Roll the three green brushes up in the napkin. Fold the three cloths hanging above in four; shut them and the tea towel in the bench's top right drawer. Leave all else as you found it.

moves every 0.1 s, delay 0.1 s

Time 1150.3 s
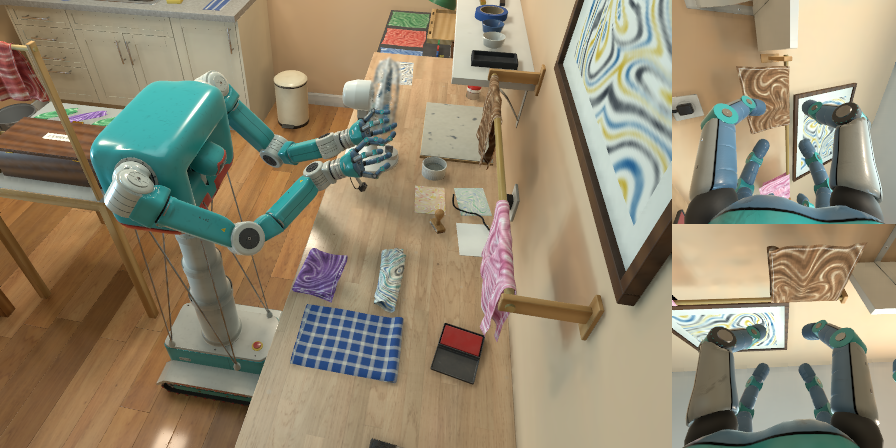C543 R524692531587453487478438575053t500467623i534500623m500534623r467500623e427732488 L530693571587453487478438575054t500534623i534500623m500467624r467500623e434751620

B504500499
B516500499
B530500497
L505502499 B542500494
B551499492
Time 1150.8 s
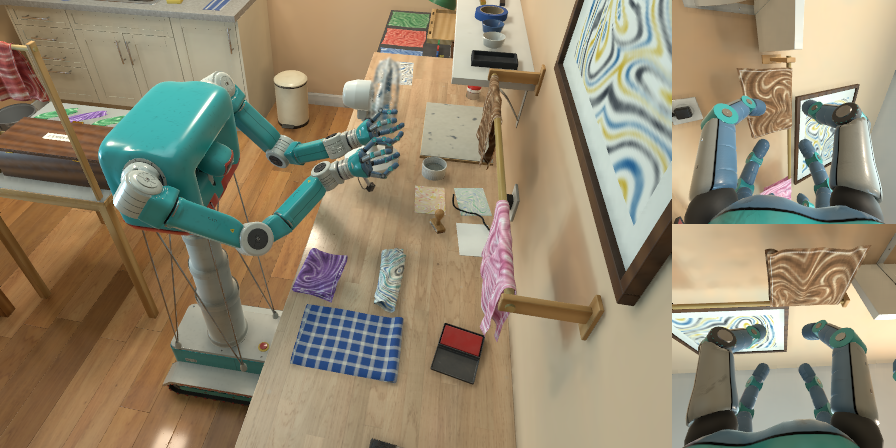C543 R532692530587453487478438575053t500467623i534500623m500534623r467500623e435732487 L539693570587453487478438575054t500534623i534500623m500467624r467500623e441751619

B557499490
B558498491
B554498492
B547498495
B534498499
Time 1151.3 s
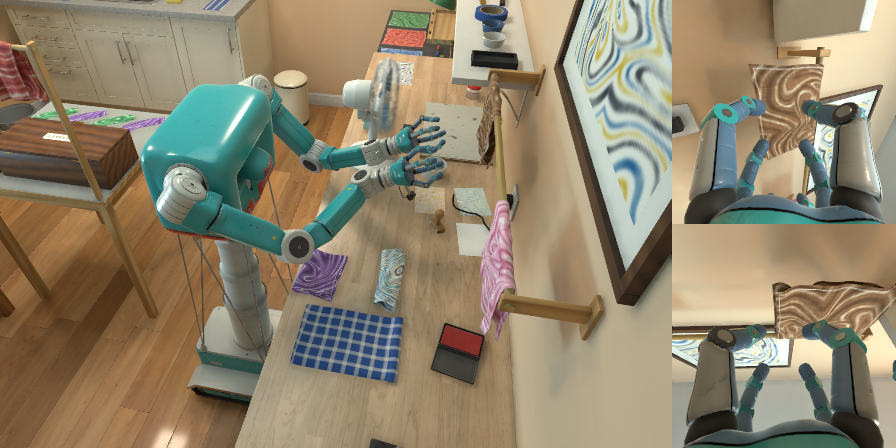C543 R561692520587453484480438576053t500467623i534500623m500534623r467500623e461732480 L569693561587453484480438576054t500534623i534500623m500467624r467500623e471751612

B520497502
hold
hold
hold
hold
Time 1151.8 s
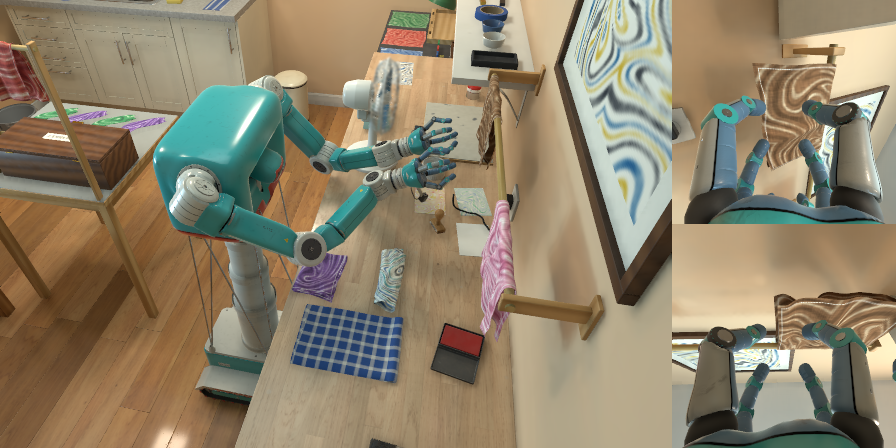C543 R567692519587453484480438576053t500467623i534500623m500534623r467500623e470732478 L575693559587453484480438576054t500534623i534500623m500467624r467500623e480751610

hold
hold
hold
hold
hold
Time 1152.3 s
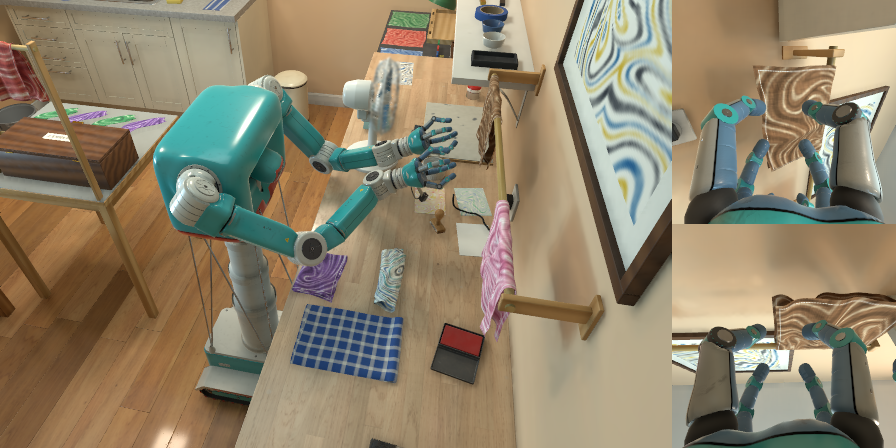C543 R567692519587453485480438576053t500467623i534500623m500534623r467500623e470732478 L575693560587453485480438576054t500534623i534500623m500467624r467500623e480751610

hold
R503499497498500498500t500503499i496500499m500496499r505500499 L505500503500500498500t500499500i499500500m500501500r501500500 B500500500
R508501493497501497500t500507498i490500497m500491497r510500497 L513502505499501496500
R512503491496501496500t500503499i497500499m500497499r504500499 L517503505499501495500
R511502492496500496500t500499501i502500501m500502501r497500501 L517503506499501495500
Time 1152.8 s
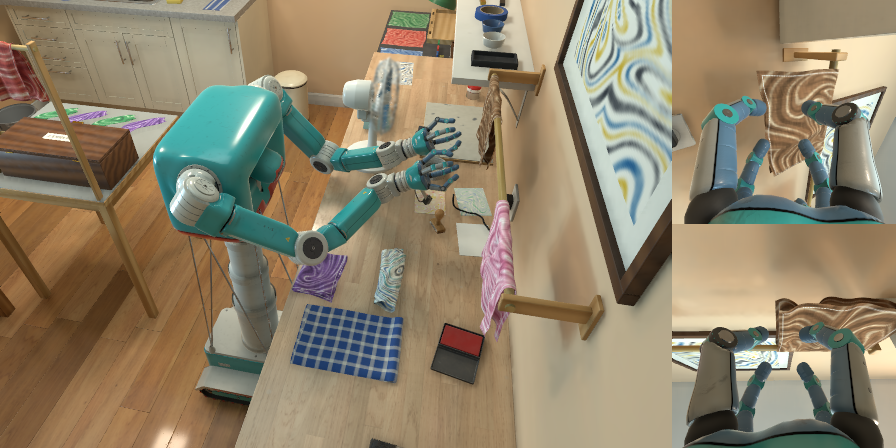C543 R570693517585450485479441578044t500471622i528500622m500528622r473500622e471731478 L579694561585450484478439576052t500533623i533500623m500467624r467500623e481750609

R510501493497500496500 L516502506499501495500
R510500493497501496500t500499501i501500501m500501501r499500501 L515501506499501496500t500499500i499500500m500502500r502500500
R511500494496501497500t500504499i494500499m500494499r507500499 L516500505499501496500m500501500r501500500
R512499494496500497500t500501500i499500500m500499500r501500500 L516499504499500497500i499500500
R512497494496499498500 L515498503499500497500
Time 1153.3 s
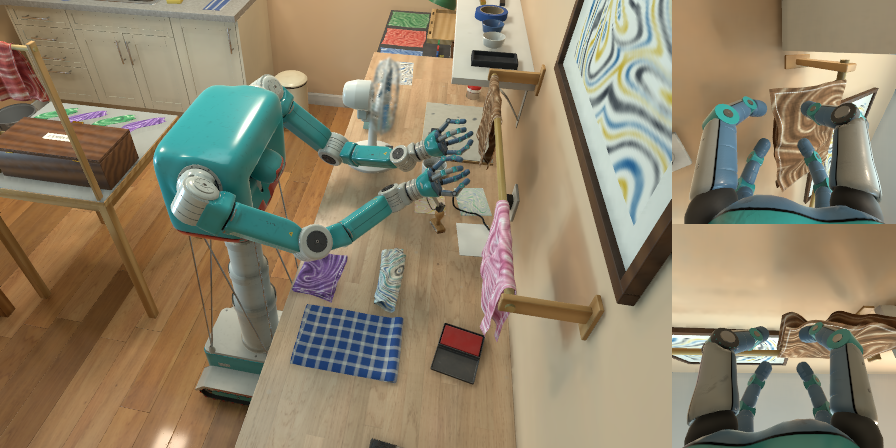C543 R576694514581443488476448582044t500471623i528500623m500528623r472500623e474726478 L588696563580443484474442577050t500532623i532500623m500469624r469500623e488744613

R512496495496499498500 L515498502499500497500
R512497495496500498500 L516498502500500497500
R512497496497500498500 L515498502500500497500
R507497497 L509498502
R501498499499500499500
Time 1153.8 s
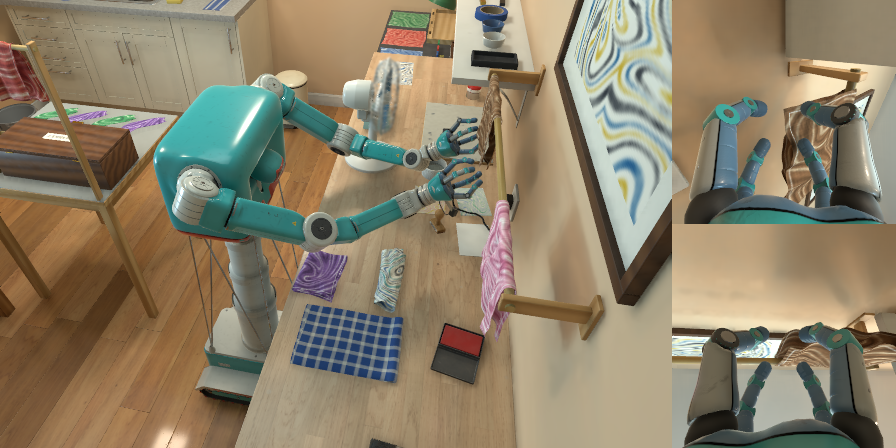C543 R583693511579439492473454585046t500470623i530500623m500530623r470500623e477718480 L596695564577438484471444578050t500532623i532500623m500469624r469500623e495735614

hold
hold
R499498501
hold
hold
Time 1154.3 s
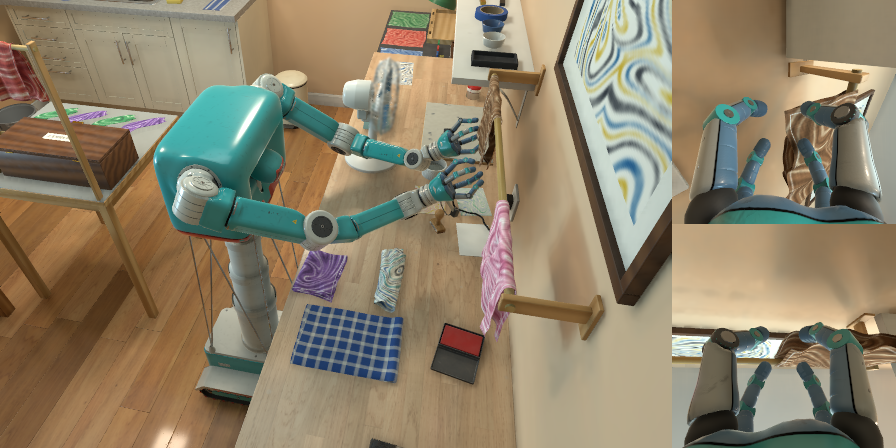C543 R584693511579439493473455585046t500470623i530500623m500530623r470500623e478717481 L597695564577439484471444578050t500532623i532500623m500469624r469500623e496734614

Le497504494
Le494508489
Le493509486
Le493508486
Le493507486
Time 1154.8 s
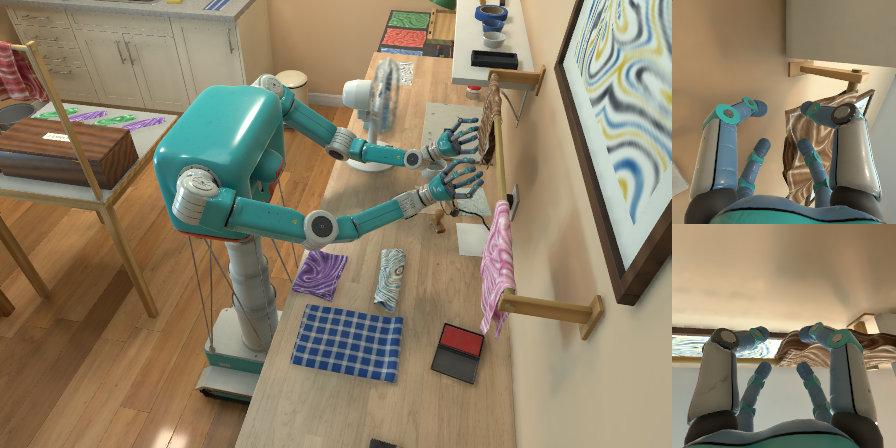C543 R584693511579439493473455585046t500470623i530500623m500530623r470500623e478717481 L597695564577439484472444578050t500532623i532500623m500469624r469500623e494737610

hold
hold
Le499501497
hold
hold
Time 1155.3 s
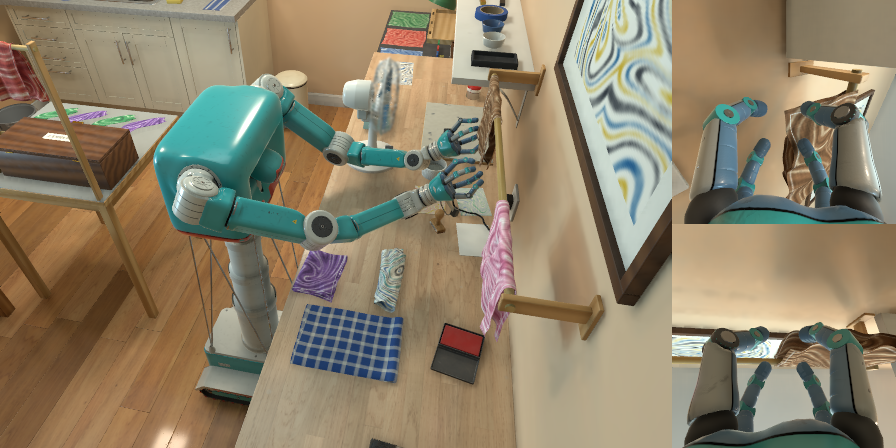C543 R584693511579439493473455585046t500470623i530500623m500530623r470500623e478717481 L597695564577439484472444578050t500532623i532500623m500469624r469500623e492739606

hold
R499495500 L499495501
R500491500 L499492500t500499500i499500500
R500489499 L499491500
R500489499 L499491500
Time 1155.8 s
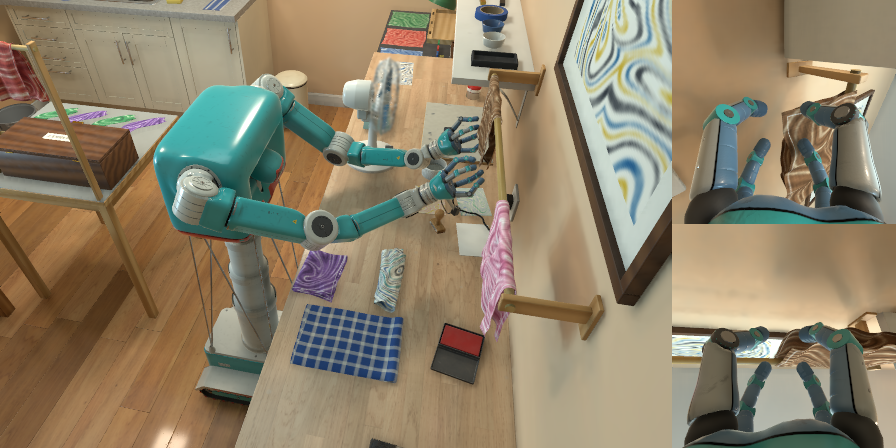C543 R584691511579439493473455585046t500470623i530500623m500530623r470500623e478717481 L597694564577439484471444578050t500532623i532500623m500469624r469500623e492739606

R499489500 L499491500
R499490501t500501500i499500500m500499500r501500500 L499491500
R499491500 L499491500
R499491500 L499491500
R498491500 L499491500
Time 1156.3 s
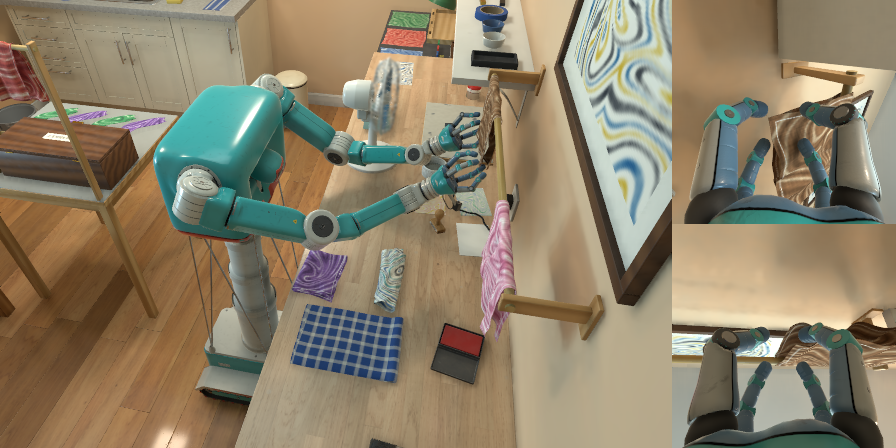C543 R584686511579439493473455585045t500471623i529500623m500529623r471500623e479716480 L597690564577439484471444578049t500531623i531500623m500469624r469500623e493738605

R498492501 L499492500
R499495501 L498494500
hold
hold
hold
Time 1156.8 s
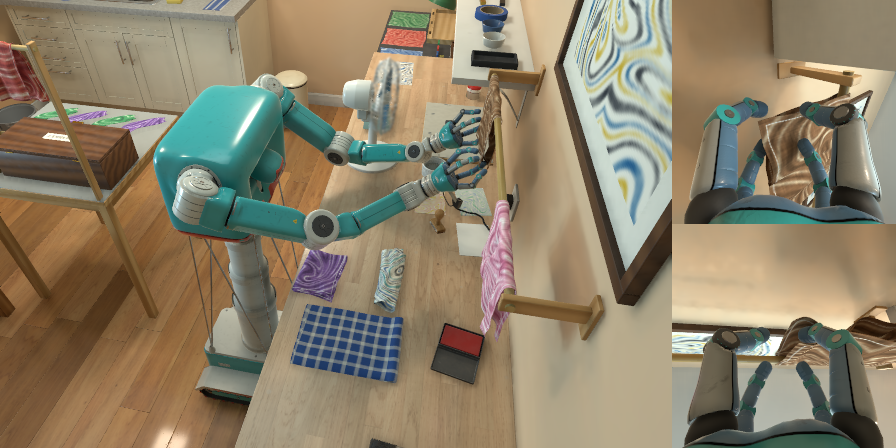C543 R584684511579439493473455585044t500471623i529500623m500529623r471500623e479715479 L597688564577439484471444578049t500531623i531500623m500469624r469500623e493737604

R498498500
hold
Rt500502500i498500500m500498500r503500500 Lt500498499i497500499m500504499r503500499
R498499502501500500500t500506498i492500498m500492498r508500498 Lt500494499i491500498m500509498r509500498
R497499503t500501500i499500500m500499500r501500500 L498499500t500499500i499500500m500502500r501500500
